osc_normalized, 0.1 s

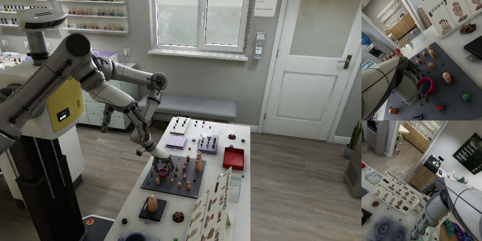R 514 -259 573, 0 0 -100, 100 0 0, 104, tips 9 -10 133, 25 112 135, 7 113 135, -11 113 131. L 471 199 30, 0 0 -100, -99 -11 0, 45, tips 14 -20 134, 26 -80 135, 7 -80 135, -11 -44 64. Base. Camera 811 -812 951, -20 85 -49, 97 24 1

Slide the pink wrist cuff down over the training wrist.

[0.000, 0.000, 0.000, 0.000, 0.000, 0.000, -1.00, 0.000, 0.000, 0.000, 0.000, 0.000, 0.000, 0.000, 0.000, 0.000, 0.000, 0.000, 0.000, 0.003, -0.005, 0.045, 0.000, 0.000, 0.000, 0.42, 0.000, 0.000, 0.000, 0.000, 0.000, 0.000, 0.000, 0.000, 0.000, 0.000, 0.000, 0.000, 0.000, 0.000, 0.000]
